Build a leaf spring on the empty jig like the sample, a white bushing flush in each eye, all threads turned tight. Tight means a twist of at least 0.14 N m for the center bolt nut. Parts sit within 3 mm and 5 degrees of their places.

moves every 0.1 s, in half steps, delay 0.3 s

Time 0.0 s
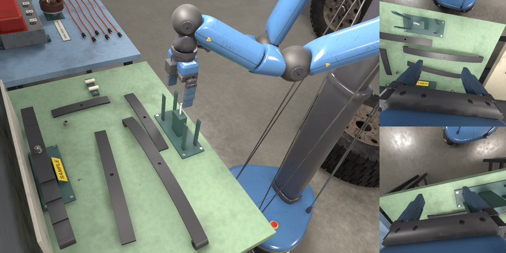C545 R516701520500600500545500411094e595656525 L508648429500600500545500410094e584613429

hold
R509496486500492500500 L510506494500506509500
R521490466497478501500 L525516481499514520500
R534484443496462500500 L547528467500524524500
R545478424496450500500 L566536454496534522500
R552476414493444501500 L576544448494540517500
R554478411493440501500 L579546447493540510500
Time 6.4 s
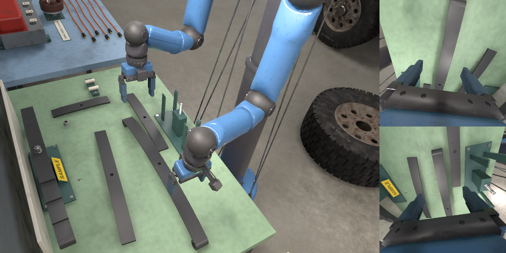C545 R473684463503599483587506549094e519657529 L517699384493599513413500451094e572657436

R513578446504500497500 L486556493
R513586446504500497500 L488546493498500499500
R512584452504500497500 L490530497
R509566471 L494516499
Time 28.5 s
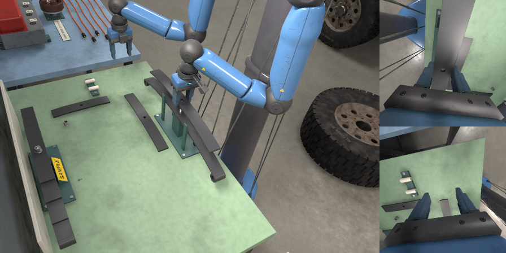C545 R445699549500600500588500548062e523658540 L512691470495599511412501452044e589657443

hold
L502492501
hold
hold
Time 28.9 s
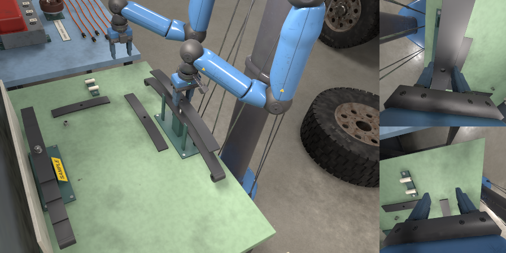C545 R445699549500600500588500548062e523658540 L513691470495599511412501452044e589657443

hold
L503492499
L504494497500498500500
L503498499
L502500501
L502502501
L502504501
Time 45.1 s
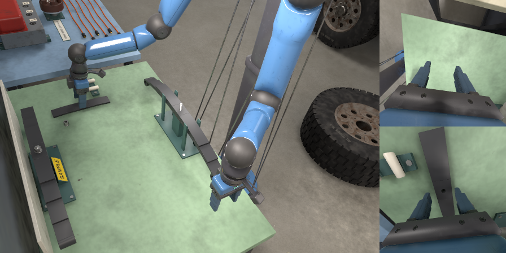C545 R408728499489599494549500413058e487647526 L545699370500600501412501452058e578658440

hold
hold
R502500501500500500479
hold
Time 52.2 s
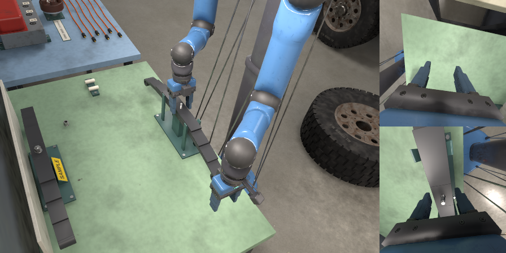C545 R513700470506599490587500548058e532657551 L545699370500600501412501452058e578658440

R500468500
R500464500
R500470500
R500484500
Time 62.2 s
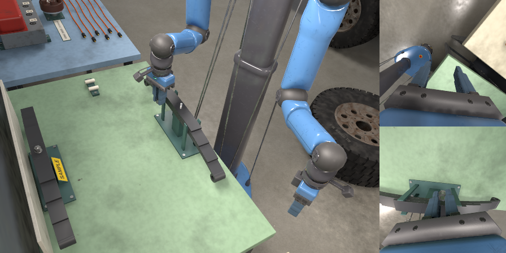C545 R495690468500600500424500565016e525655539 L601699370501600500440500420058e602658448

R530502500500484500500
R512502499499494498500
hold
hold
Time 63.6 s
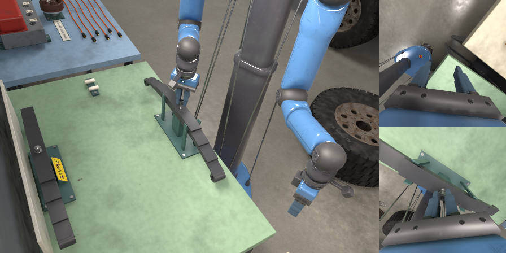C545 R513692470499600500406499533016e517653548 L601699370501600500440500420058e602658448

R503510500
hold
R503500500
hold
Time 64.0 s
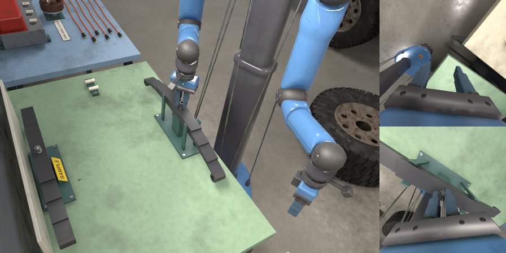C545 R513695470499600500406499533016e517653548 L601699370501600500440501420058e602658448

hold
R503502500500544497500
R503502500499590498500
R503502500500606500500
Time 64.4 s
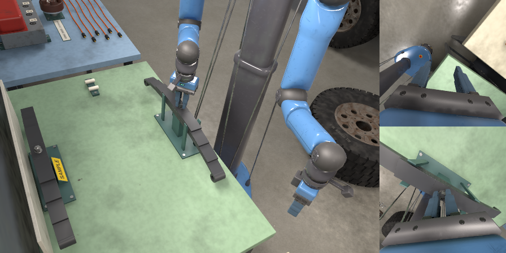C545 R513696470499600500406499533016e517653548 L601699370501600500440500420058e602658448

R503502500500610500500
R503502500500610500500
R503502500500608500500
R503502500500608500500
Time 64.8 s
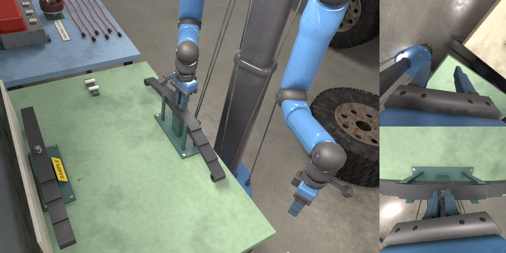C545 R513696470499600500444500583016e517653548 L601699370501600500440500420058e602658448

R501502502500610500500
R501502502500610500500
R501502502500608500500
R502502503500608500500
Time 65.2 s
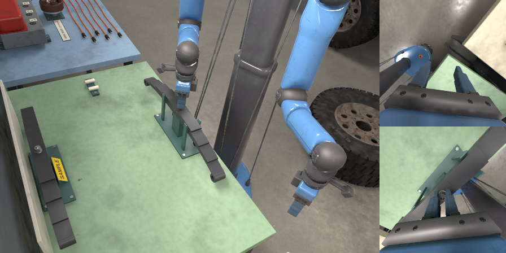C545 R513696470500600500533500594016e517653548 L601699370501600500440501420058e602658448

R502502503500610500500
R502500503500610500500
R502500503500610500500
R502500503500610500500
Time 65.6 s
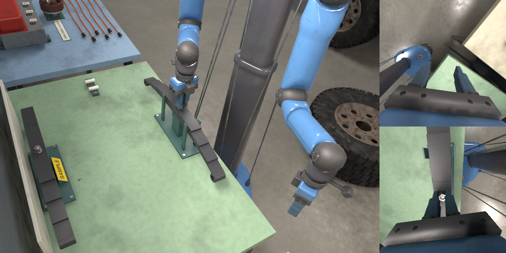C545 R513696470500600500592500540016e517653548 L601699370501600500440501420058e602658448

R502500503500608500500
R504500502500608500500
R504500502500610500500
R504500502500610500500
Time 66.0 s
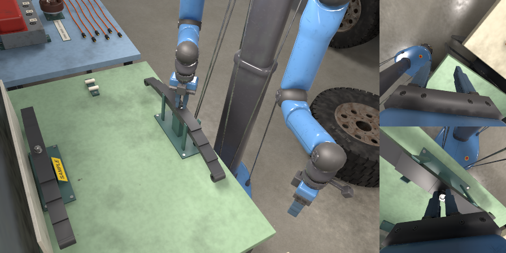C545 R513696470500600500591500459016e518653548 L601699370501600500440501420058e602658448

R504500502500608500500
R504500502500608500500
R504500502500610500500
R504500502500610500500
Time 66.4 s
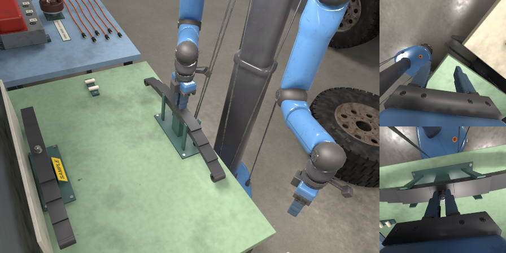C545 R513696470500600500542500409016e517653548 L601699370501600500440501420058e602658448

R504500502500610500500
R506500501498608501500
R506500501498608501500
R506500501500608500500
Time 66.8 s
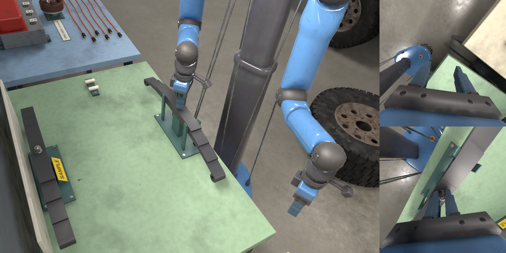C545 R513696470500600500461500408016e518653548 L601699370501600500440501420058e602658448

R504502499500600500510
R504500499499564498509
R503500500499524498500
hold
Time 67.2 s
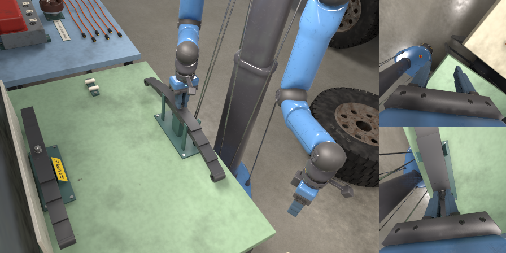C545 R513696470499600500406499465016e517653548 L601699370501600500440501420058e602658448

hold
R503500500
hold
hold
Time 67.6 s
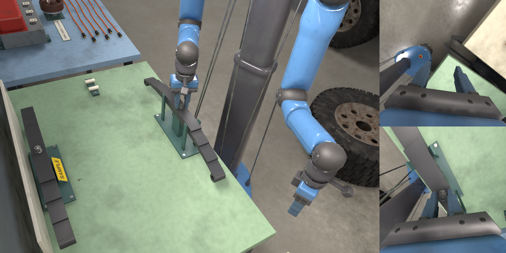C545 R513696470500600500401500483025e518653548 L601699370501600500440500420058e602658448

hold
R500500500500456500500
R500500500500410500500
R500500500500396500500
R500500500500396500500
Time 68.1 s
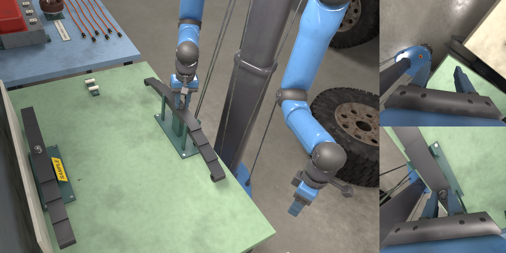C545 R513696470500600500405500470025e517652549 L601699370501600500440500420058e602658448

R500500500500396500500
R500500500500394500500
R500500500500394500500
R500498500500396500500
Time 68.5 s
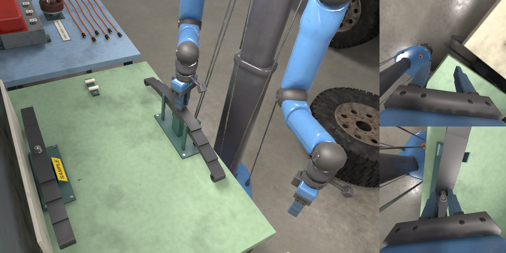C545 R513696470500600500455500411025e517652549 L601699370501600500440500420058e602658448

R500498500500396500500
R500500500500394500500
R500500500501394502500
R501500502501396502500
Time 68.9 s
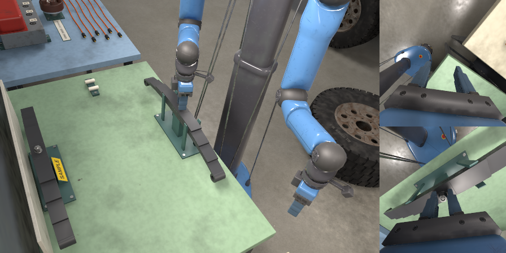C545 R513696470500600500533500406025e517652549 L601699370501600500440500420058e602658448

R500500500502396499500
R498500501502394499500
R500500500500394500500
R500500500500394500500
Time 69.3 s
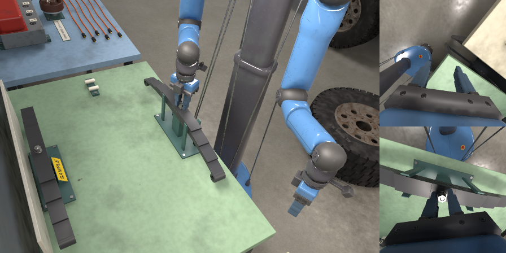C545 R513696470499600500586500450025e517652549 L601699370501600500440500420058e602658448

R500498500500396500500
R500498500500396500500
R500500500500394500500
R500500500500394500500
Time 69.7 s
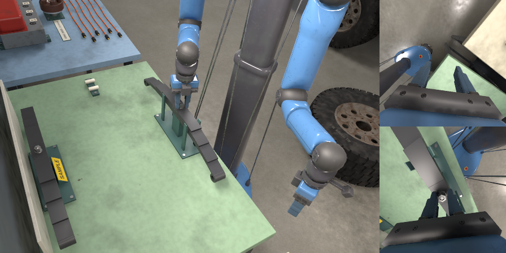C545 R513696470500600500596500528025e517653548 L601699370501600500440500420058e602658448

R500500500500396500500
R500500500500396500500
R501500502500396500500
R501500502500396500500
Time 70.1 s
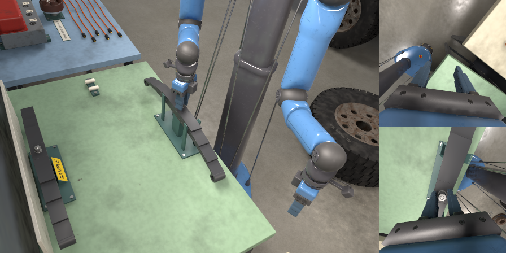C545 R513696470500600500537500593025e517653549 L601699370501600500440500420058e602658448

R500500500500394500500
R500498500500402500484
R500498500500440500500
hold
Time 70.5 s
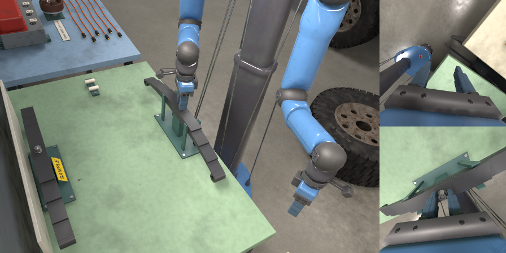C545 R513696470500600500469500595025e517652549 L601699370501600500440500420058e602658448

R500500500500496500500
hold
hold
hold
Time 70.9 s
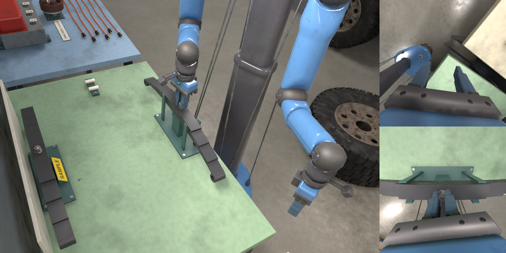C545 R513696470500600500436500577016e517652549 L601699370501600500440500420058e602658448

hold
R500500500500546500500
R500500500500590500500
R500500500500604500500
R500500500500604500500
R500500500500606500500
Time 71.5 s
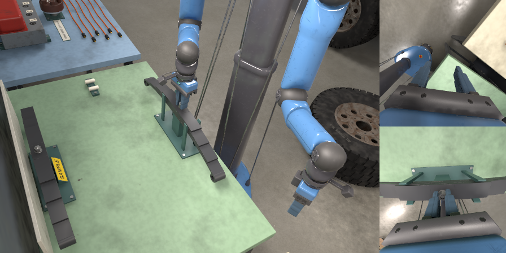C545 R513696470500600500448500585016e517652549 L601699370501600500440500420058e602658448

R498500501500606500500
R500500503500606500500
R500500503501606502500
R501500504501604502500
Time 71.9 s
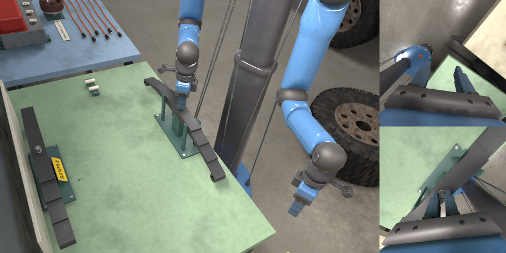C545 R513696470500600500534500594016e518653548 L601699370501600500440500420058e602658448

R501500504500604500500
R501500504500606500500
R502500506500606500500
R502500506500604500500
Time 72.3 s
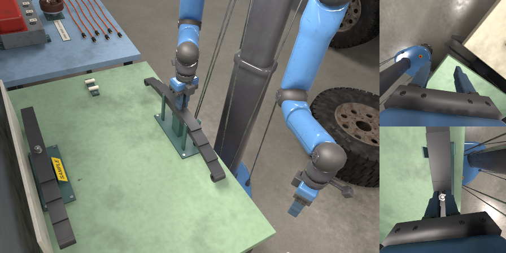C545 R513696469500600500591501540016e517653548 L601699370501600500440501420058e602658448

R504500505502604499500
R505500506502606499500
R505500506500606500500
R506500505500604500500
